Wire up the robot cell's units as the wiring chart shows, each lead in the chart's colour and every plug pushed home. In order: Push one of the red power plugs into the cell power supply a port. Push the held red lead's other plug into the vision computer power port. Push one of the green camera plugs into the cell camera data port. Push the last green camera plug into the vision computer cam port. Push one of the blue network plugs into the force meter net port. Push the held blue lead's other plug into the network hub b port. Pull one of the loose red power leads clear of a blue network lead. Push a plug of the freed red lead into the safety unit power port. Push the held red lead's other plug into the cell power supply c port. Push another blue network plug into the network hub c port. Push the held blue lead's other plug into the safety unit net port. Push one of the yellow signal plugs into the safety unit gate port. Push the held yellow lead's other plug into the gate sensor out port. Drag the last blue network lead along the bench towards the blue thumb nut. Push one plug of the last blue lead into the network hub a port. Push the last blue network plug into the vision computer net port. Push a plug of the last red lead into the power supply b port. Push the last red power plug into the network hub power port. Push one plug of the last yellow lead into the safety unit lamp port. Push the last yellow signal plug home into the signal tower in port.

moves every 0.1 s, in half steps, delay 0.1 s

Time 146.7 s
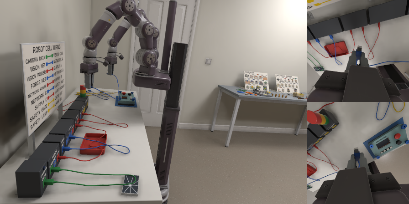C517 R428567614500600500527500596015e468456633 L420568507500600501528499596015e459459532

R502500504
L502498504
hold
R503498503
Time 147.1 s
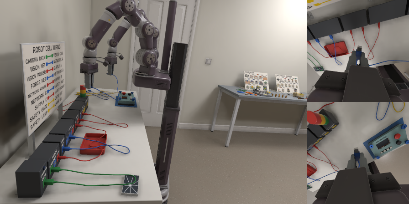C517 R428568614500600500527500596015e468456633 L420568507500600501527499596015e459459532

hold
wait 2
B500501504
B500503515
B500506531
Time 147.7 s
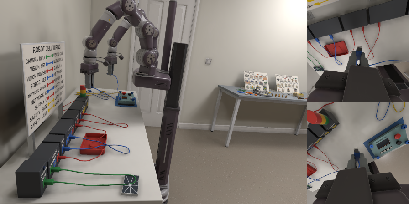C517 R427568613500600500525500597015e467456632 L422568505500600500526500597015e460459530

L503498500 B500509546
B500512558
B500514566
B500514569
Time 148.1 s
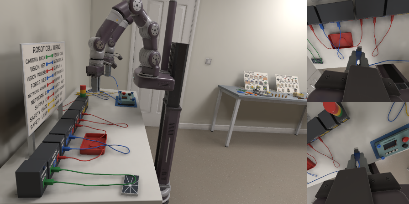C517 R426568594500600500509500600015e462456620 L438568487500600501509499600015e472458518

B499514568
B499513562
B500511552
B500508539
